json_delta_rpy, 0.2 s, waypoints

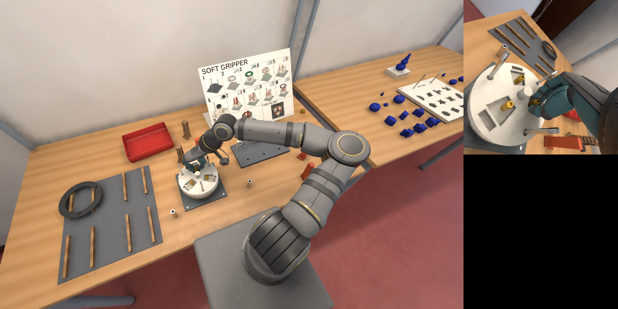R 401 109 78, 4 2 -100, 26 96 3, 16, tips 13 24 104, 18 51 105, 3 53 106. Base. Camera 8 130 662, 55 -22 -80, -38 -93 0

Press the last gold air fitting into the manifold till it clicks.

{"arm": {"position": {"x": 0.1, "y": -0.3, "z": 10.4}, "rotation": {"roll": -0.8, "pitch": 2.0, "yaw": 0.0}, "thumb": {"thumb_x": -0.5, "thumb_y": 1.1, "thumb_z": 0.5}, "index": {"index_x": 0.0, "index_y": 1.9, "index_z": 0.0}, "middle": {"middle_x": 0.0, "middle_y": -0.4, "middle_z": 0.0}}, "base": {"forward": 0.0, "left": -0.1, "turn_left": 0.0}}
